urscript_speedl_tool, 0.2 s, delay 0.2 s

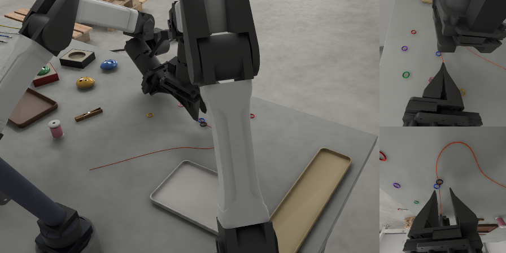R -3 535 743, -13 97 18, -60 7 -80, 31. L -54 516 808, 55 56 -62, -77 3 -64, 0. Camera 576, -3 61 79, 100 5 0

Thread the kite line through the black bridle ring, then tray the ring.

speedl(in_tool([0.013, 0.006, -0.003, -0.02, 0.05, 0.01]), a=5) # right
rq_move(150) # right
speedl(in_tool([0.000, 0.001, 0.002, -0.01, 0.01, 0.00]), a=5) # left
rq_move(255) # left
